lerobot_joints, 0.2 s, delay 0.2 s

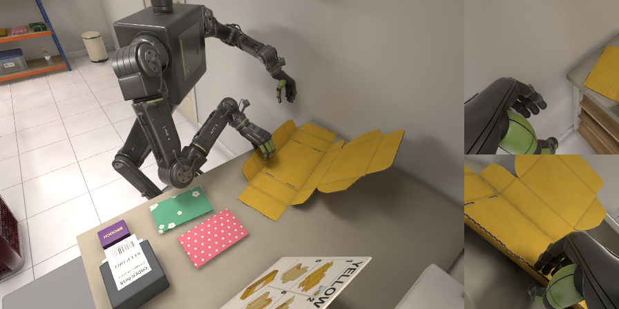R joints 19 20 -66 121 -28 -101 74, 386 -65 832, 27 -8 -96, 93 -25 28, 22, tips 15 28 124, 21 64 126, 4 65 126, -12 67 121, -28 68 109. L joints 17 66 -35 125 34 -70 93, 424 288 874, 9 -35 -93, -82 -56 13, 45, tips 15 -17 124, 21 -77 126, 4 -76 126, -13 -77 121, -28 -79 109. Torso joints 441. Base. Camera 441 -768 1460, -19 71 -67, 97 26 0
{"right_j1.pos": 18.7, "right_j2.pos": 19.7, "right_j3.pos": -66.0, "right_j4.pos": 121.1, "right_j5.pos": -28.4, "right_j6.pos": -100.7, "right_j7.pos": 74.1, "right_grip.pos": 23, "right_thumb_x.pos": 15.1, "right_thumb_y.pos": 27.7, "right_thumb_z.pos": 124.4, "right_index_x.pos": 20.7, "right_index_y.pos": 64.4, "right_index_z.pos": 125.7, "right_middle_x.pos": 4.1, "right_middle_y.pos": 64.9, "right_middle_z.pos": 125.6, "right_ring_x.pos": -12.2, "right_ring_y.pos": 67.0, "right_ring_z.pos": 121.4, "right_little_x.pos": -27.9, "right_little_y.pos": 68.0, "right_little_z.pos": 109.1, "left_j1.pos": 16.5, "left_j2.pos": 66.3, "left_j3.pos": -34.5, "left_j4.pos": 125.5, "left_j5.pos": 33.8, "left_j6.pos": -69.8, "left_j7.pos": 92.6, "left_grip.pos": 46, "left_thumb_x.pos": 15.1, "left_thumb_y.pos": -17.0, "left_thumb_z.pos": 124.3, "left_index_x.pos": 21.0, "left_index_y.pos": -76.7, "left_index_z.pos": 125.5, "left_middle_x.pos": 3.9, "left_middle_y.pos": -76.3, "left_middle_z.pos": 125.7, "left_ring_x.pos": -12.5, "left_ring_y.pos": -77.3, "left_ring_z.pos": 121.4, "left_little_x.pos": -27.7, "left_little_y.pos": -79.0, "left_little_z.pos": 109.2, "t1.pos": 440.9, "forward.pos": 0.0, "left.pos": 0.0, "turn_left.pos": 0.0}

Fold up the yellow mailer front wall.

{"right_j1.pos": 18.7, "right_j2.pos": 19.7, "right_j3.pos": -66.0, "right_j4.pos": 121.1, "right_j5.pos": -28.4, "right_j6.pos": -100.7, "right_j7.pos": 74.1, "right_grip.pos": 7, "right_thumb_x.pos": 15.2, "right_thumb_y.pos": 34.2, "right_thumb_z.pos": 124.4, "right_index_x.pos": 20.7, "right_index_y.pos": 54.5, "right_index_z.pos": 125.8, "right_middle_x.pos": 4.1, "right_middle_y.pos": 55.1, "right_middle_z.pos": 125.6, "right_ring_x.pos": -12.2, "right_ring_y.pos": 60.3, "right_ring_z.pos": 121.4, "right_little_x.pos": -28.0, "right_little_y.pos": 59.6, "right_little_z.pos": 109.1, "left_j1.pos": 16.5, "left_j2.pos": 66.3, "left_j3.pos": -34.5, "left_j4.pos": 125.5, "left_j5.pos": 33.8, "left_j6.pos": -69.8, "left_j7.pos": 92.6, "left_grip.pos": 47, "left_thumb_x.pos": 15.1, "left_thumb_y.pos": -16.3, "left_thumb_z.pos": 124.4, "left_index_x.pos": 20.9, "left_index_y.pos": -76.1, "left_index_z.pos": 125.6, "left_middle_x.pos": 3.9, "left_middle_y.pos": -76.4, "left_middle_z.pos": 125.9, "left_ring_x.pos": -12.6, "left_ring_y.pos": -77.1, "left_ring_z.pos": 121.4, "left_little_x.pos": -27.7, "left_little_y.pos": -79.1, "left_little_z.pos": 109.2, "t1.pos": 440.9, "forward.pos": 0.2, "left.pos": -0.1, "turn_left.pos": 0.0}
